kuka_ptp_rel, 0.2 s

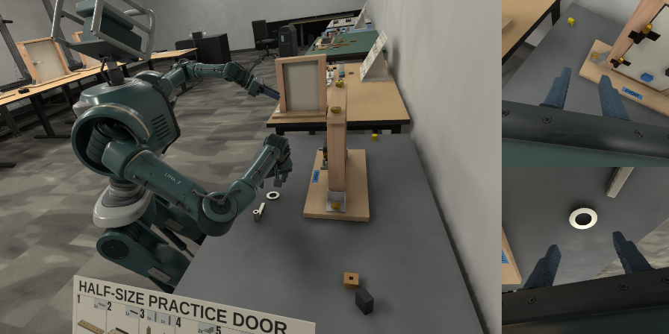R joints 53 27 -64 94 78 -78 136, 441 -17 819, -9 47 -88, -98 -19 0, 72. L joints 106 78 -104 125 51 -52 57, 524 305 1031, 82 -8 -57, -10 -100 1, 39. Torso joints 355. Base. Camera 384 -916 1378, -1 88 -48, 99 -7 -14

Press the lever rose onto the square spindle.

R: PTP_REL {A1 -0.36, A2 0.19, A3 0.21, A4 0.15, A5 0.01, A6 0.66, A7 0.27}
